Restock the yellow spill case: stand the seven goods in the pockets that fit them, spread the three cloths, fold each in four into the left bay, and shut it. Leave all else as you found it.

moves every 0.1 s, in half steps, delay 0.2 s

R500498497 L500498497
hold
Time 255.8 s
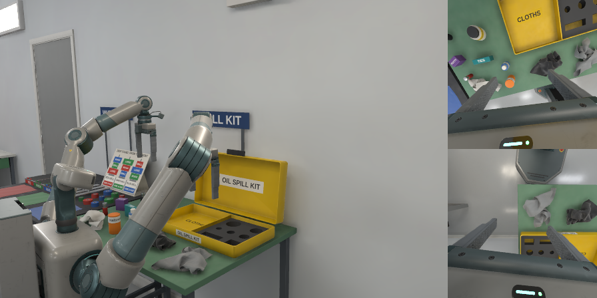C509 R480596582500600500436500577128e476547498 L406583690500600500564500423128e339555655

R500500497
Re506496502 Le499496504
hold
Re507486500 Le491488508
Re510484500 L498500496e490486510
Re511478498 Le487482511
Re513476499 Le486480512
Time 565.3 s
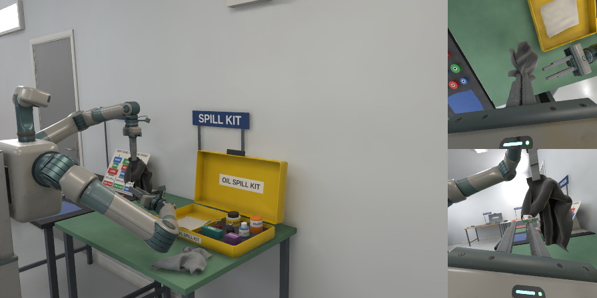C509 R384621700427479565559530575031e441631571 L382590724500600500559501419003e303540750

R455484534
R455486534
R458486534500500500497
R463488527
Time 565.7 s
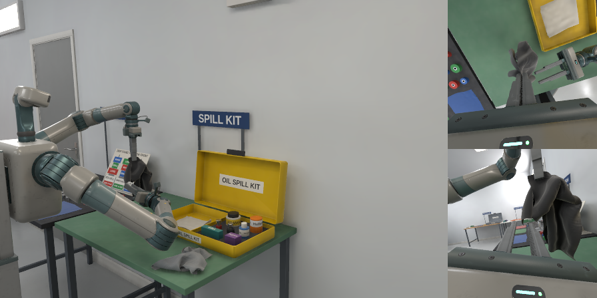C509 R377619706427480565559530575031e441632577 L382590724500600500559500419003e303540750

R473490520
R483494510
R492496504
hold
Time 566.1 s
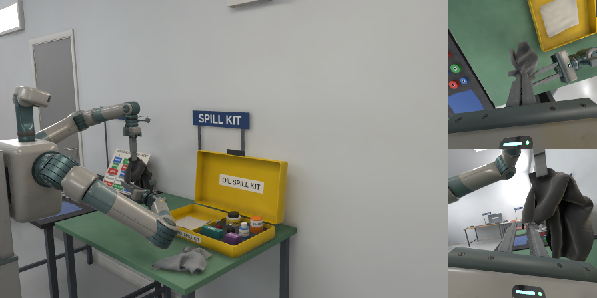C509 R372617711427479565559530575028e440633583 L382591724500600500559500419003e303540750

hold
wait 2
R497496500500500500488
R497496500500500500473
R497494500
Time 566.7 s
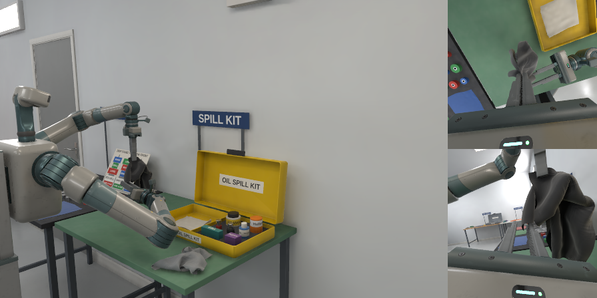C509 R372617711427480565559530575028e440633584 L382590724500600500559500419003e303540750

R497494500
hold
hold
hold
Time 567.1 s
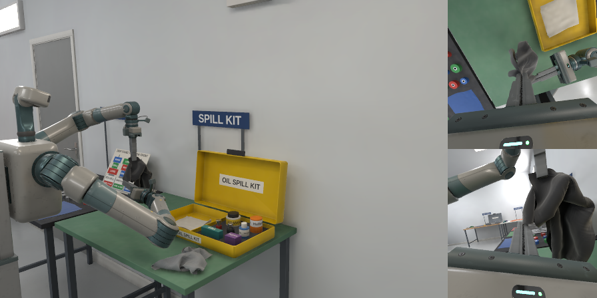C509 R371616711427479565559530575002e440633584 L382590724500600500559500419003e303540750

hold
L498496503500500500509
L497492508e496494499
L498488513500498500500
L497486515
L497486515501496498500
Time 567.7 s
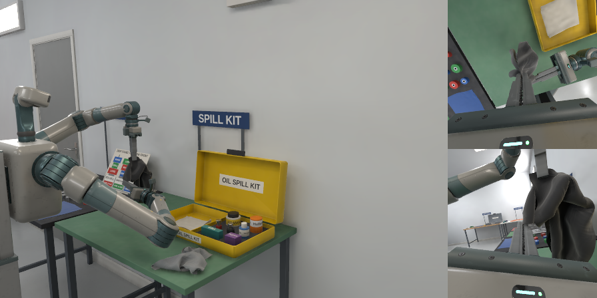C509 R371616711427479565559530575002e440633584 L382590725500600500559500419003e303539750

L497486515501496498500
L498486516
L498486516500496500500
L498486516500496500500
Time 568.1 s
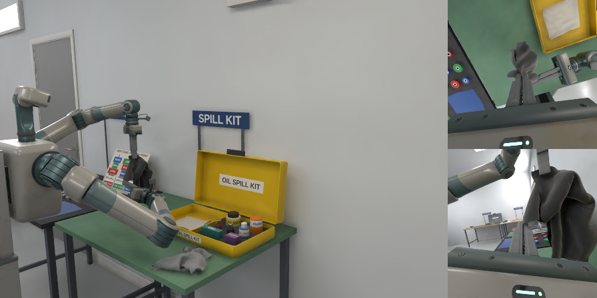C509 R371616711427479565559530575002e440633584 L382588727500600501561500421003e302538750

L498486516500496500500
L497486518500496500500
L495486516500496500500
L497486515
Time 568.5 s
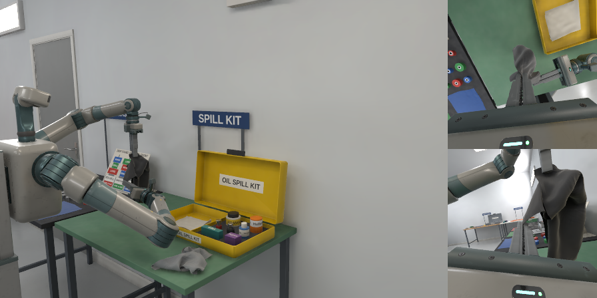C509 R371616711427479565559530575002e440633584 L382586730500600500562500422003e301537750

L498486513501496498500
L498490509
L498492506
hold
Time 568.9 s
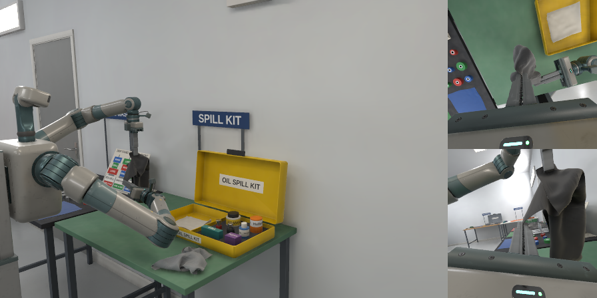C509 R372616712427479566559531575002e440633585 L382585733500600500564500423003e301537750

hold
hold
hold
hold
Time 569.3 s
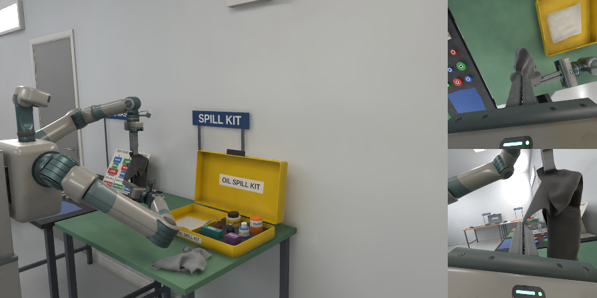C509 R372616712427479566559531575002e440633585 L382585733500600500564500424003e301537750

hold
hold
hold
hold
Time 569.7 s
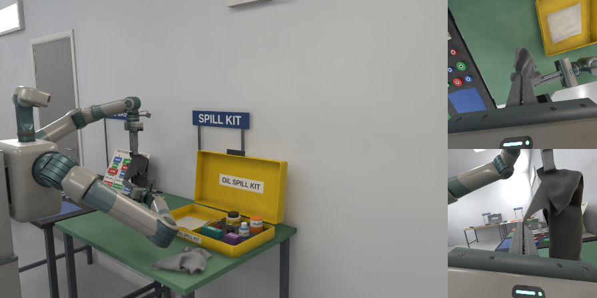C509 R372616712427479566559531575002e440633585 L382585733500600500564500424003e301537750

hold
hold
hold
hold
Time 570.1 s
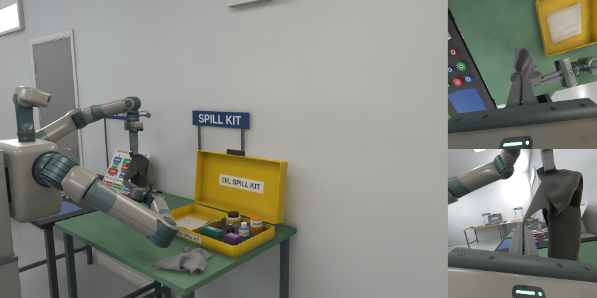C509 R372616712427479566559531575002e440633585 L382585733500600500564500424003e301537750

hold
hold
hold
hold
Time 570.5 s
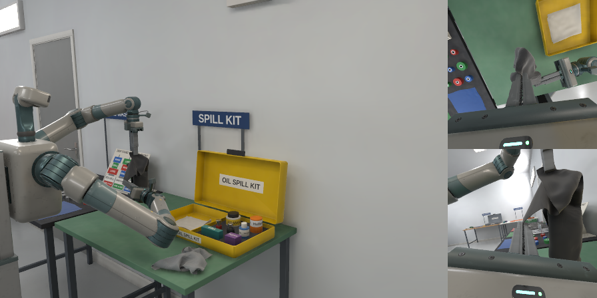C509 R372616712427479566559531575002e440633585 L382585733500600500564500424003e301537750

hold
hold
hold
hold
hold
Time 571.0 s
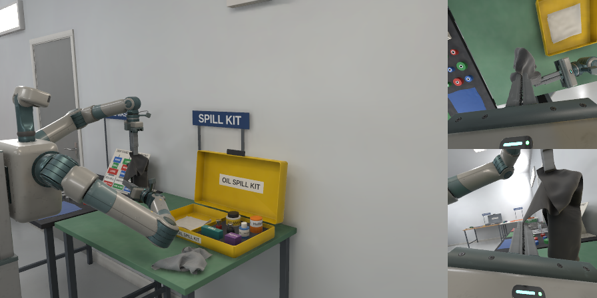C509 R372616712427479566559531575002e440633585 L382585733500600500564500424003e301537750

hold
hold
L499494502500500500509
L498492503
L498490503
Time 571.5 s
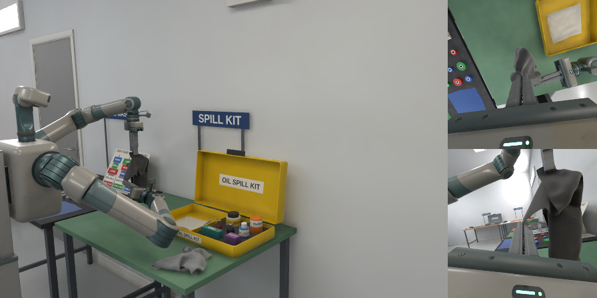C509 R372616712427479566559531575002e440633585 L382585733500600500564500424003e301537750

L499492502
L500490503
L499490504
L499490504
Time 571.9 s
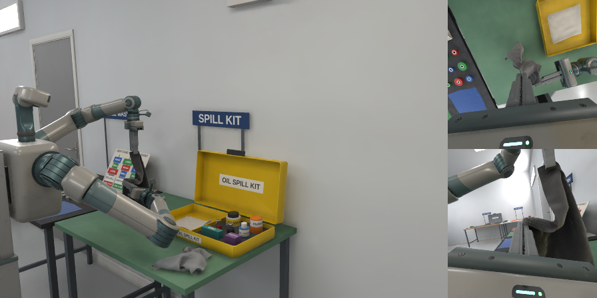C509 R371616711427479565559530575002e440633584 L382583734500600500564500424002e301536750

L498492503
hold
hold
hold
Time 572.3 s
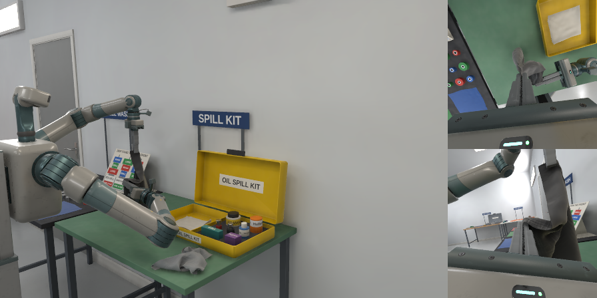C509 R371616711427479565559530575002e440633584 L382582735500600500564500424002e301536750

hold
hold
hold
hold
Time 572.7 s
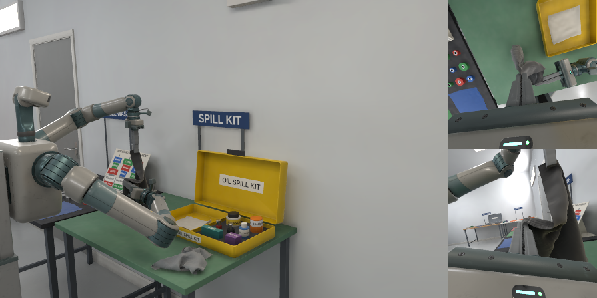C509 R371616711427479565559530575002e440633584 L382582735500600500564500424002e301536750

hold
hold
hold
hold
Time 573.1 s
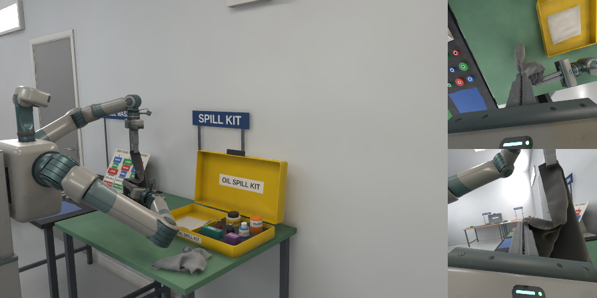C509 R371616711427479565559530575002e440633584 L382582735500600500564500424002e301536750

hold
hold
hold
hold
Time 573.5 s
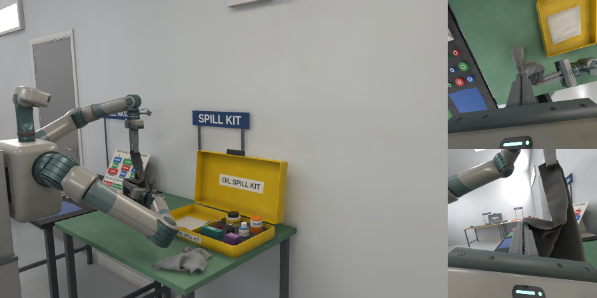C509 R371616711427479565559530575002e440633584 L382582735500600500564500424002e301536750

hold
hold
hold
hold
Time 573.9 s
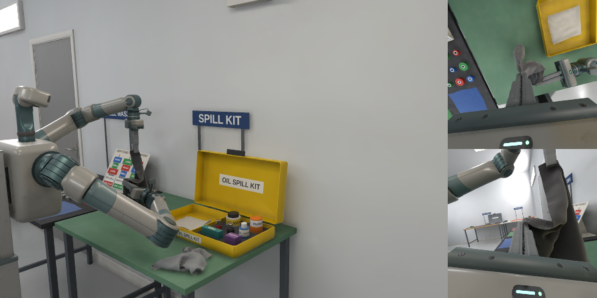C509 R371616711427479565559530575002e440633584 L382582735500600500564500424002e301536750

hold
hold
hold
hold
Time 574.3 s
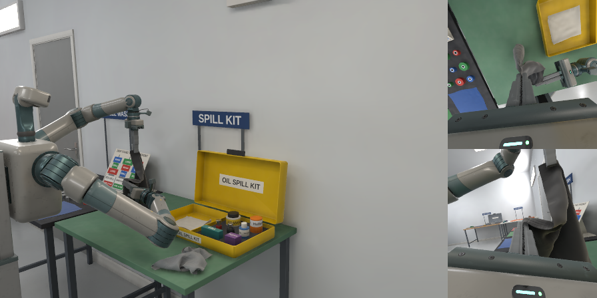C509 R371616711427479565559530575002e440633584 L382582735500600500564500424002e301536750

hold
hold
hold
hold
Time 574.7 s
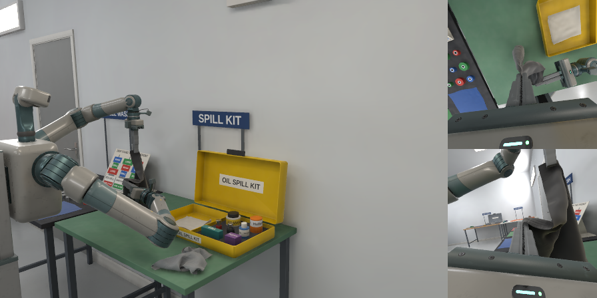C509 R371616711427479565559530575002e440633584 L382582735500600500564500424002e301536750

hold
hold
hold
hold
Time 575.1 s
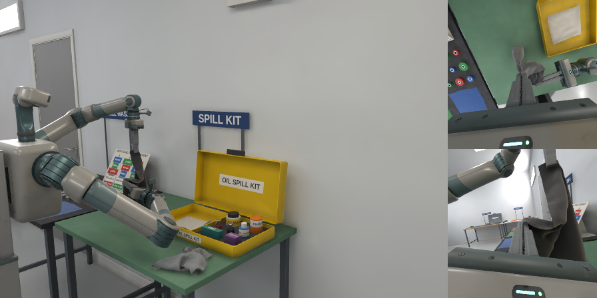C509 R371616711427479565559530575002e440633584 L382582735500600500564500424002e301536750

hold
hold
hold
R500496500500502497500 L496498502500500500490
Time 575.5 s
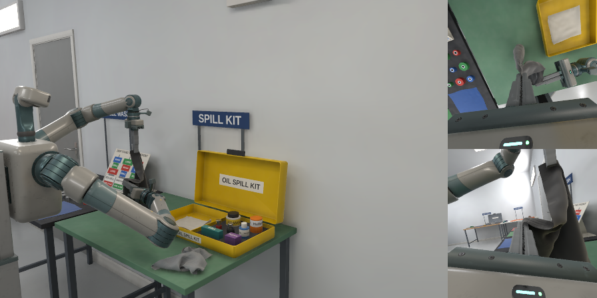C509 R371616711427479565559530575002e440633584 L382582735500600500564500424002e301536750

R502494501498502493500 L496498505
R508488503495502486500 L494496511500500497500
R512484504494502481500 L494496515498498496500
R515480506492502474500e549410511 L493494520496498492500
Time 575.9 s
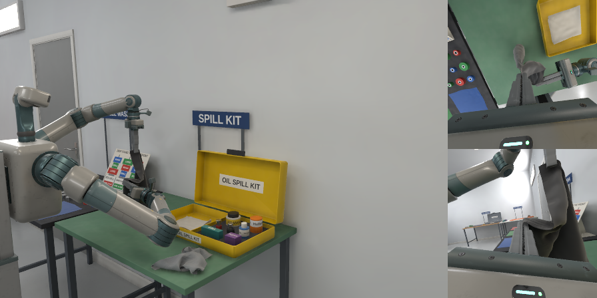C509 R372616712427481566560530574002e440632584 L382582736500600500564500424002e301536750

R517478507490504473500e552394514 L492494521496498492500
R520476507490504470500e552384514 L491494523496498492500
R521476508490504470500 L491494523496498492500
R522476507488504469500 L491494523496498492500
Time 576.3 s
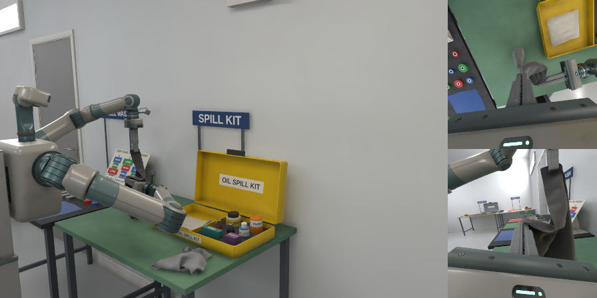C509 R374613713427494568565525572002e447620585 L382581739504600498565496424002e298537751

R522476507488504469500 L492494524496498492500
R522476507488504469500 L491494526495498494500
R522476507490504470500 L491494523495498494500
R522474507490504470500 L491494523498498493500
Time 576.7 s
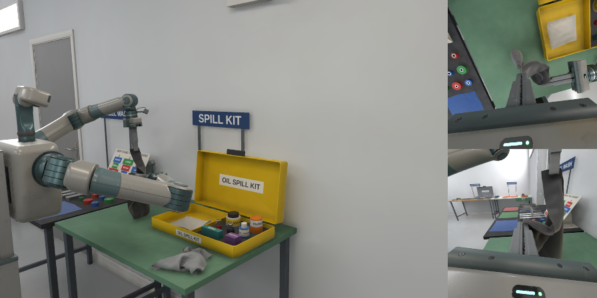C509 R378609714428511569570518569002e455600587 L380581743508600495566491425002e294538753

R524474505489504472500 L491494523498498493500
R524474505487504471500 L491494523496496492500
R525476506488504469500 L492494524
R525476506488504469500 L492494524496498492500
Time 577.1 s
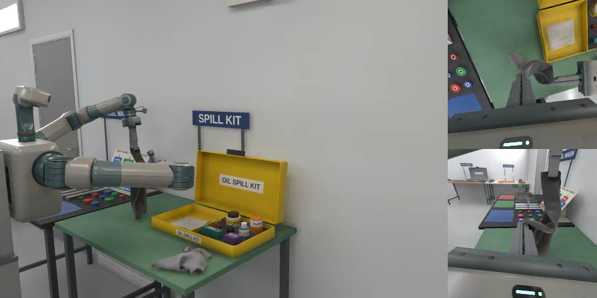C509 R382606715433526569573511567002e458580589 L379580747511599493566487426002e291539755

R525476506488504469500 L492494524496498492500
R525474506490504470500 L491494523496498492500
R525474506490504470500 L491494523496498492500
R525474503490504470500 L491492523495498494500
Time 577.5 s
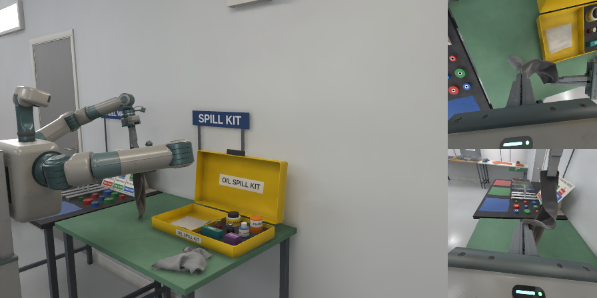C509 R387602716440541569576503565002e457559592 L379579751516598491567483427002e288541756

R526474505488504469500 L492492524495498494500
R525474506488504469500 L493494522495496494500
R525474506488504469500 L493496522496498492500
R524476508487504471500 L491496523496498492500
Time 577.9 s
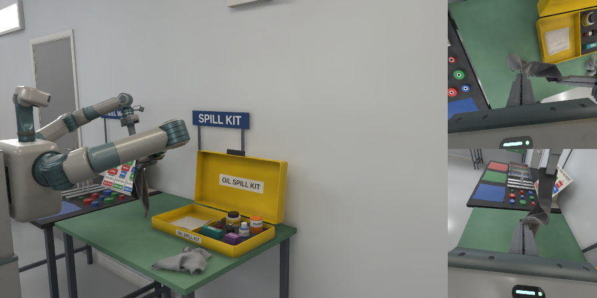C509 R391598717449554567577494564002e453540594 L377578756519597488567478429002e285542757

R523478509487504471500e446406532 L491496523496498492500e485506504
R523480512487504471500 L491498523496496492500
R522480514487504471500 L492498521493496492500
R523482517487504471500 L491500523493498492500
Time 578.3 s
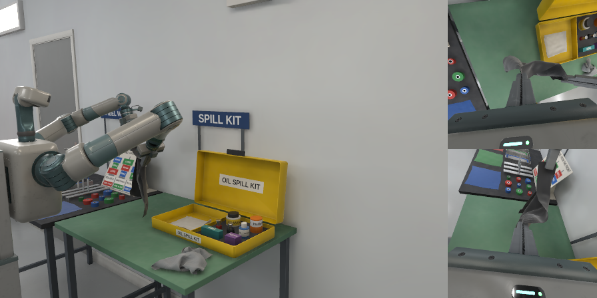C509 R395595719460567563577486563002e445524598 L376578760523596486567474430002e282544758

R521484515487504471500 L491500523493498492500
R520484517486504472500 L491502523493498492500
R520484517486504472500 L490500520494496491500
R520482517486504472500 L490500520494496491500
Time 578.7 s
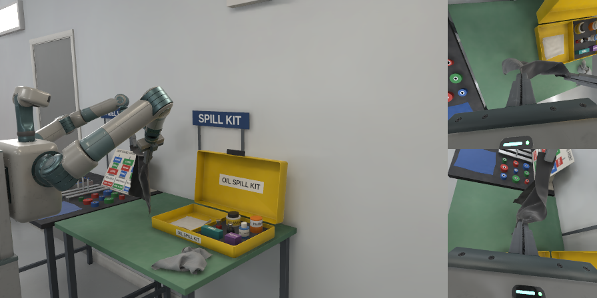C509 R399592722473577558575479563002e436511604 L375579764527595483566468432002e279545759

R521484515486504472500e446464547 L490500520494498491500
R521482515486504472500e456476547 L492502521493498492500
R521484515484504471500e466490547 L492502521495498494500
R523482517487502471500e470496547 L492500521495498494500
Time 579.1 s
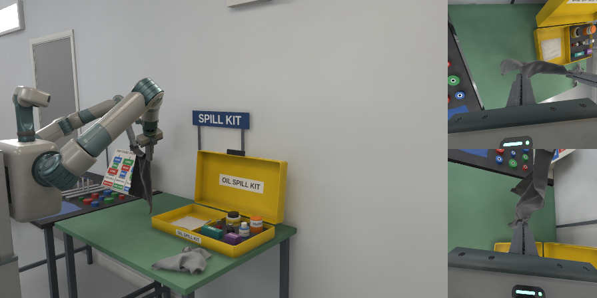C509 R403590725486585552573473563002e426503610 L374579768532592480566463435002e276548760

R523482517487502471500e464492548 L492500521495498494500
R523482517486502472500e456488550 L492498521493496492500
R521480515486504472500e458492551 L492500521493496492500
R521480515486504472500e463500550 L490500520494498491500
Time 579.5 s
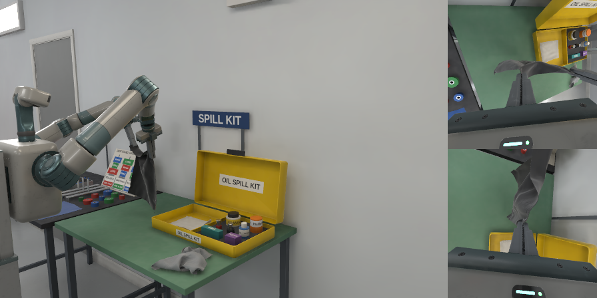C509 R406587728501590544569467565002e420500617 L373579772536591477565458437002e274550761

R521480515487504471500e462502552 L493502520494498491500
R522480514486504472500e455500551 L493500520493498492500
R522480514486502472500e449498552 L493500520493496492500
R522480514486502472500e458506551 L491500518493496492500
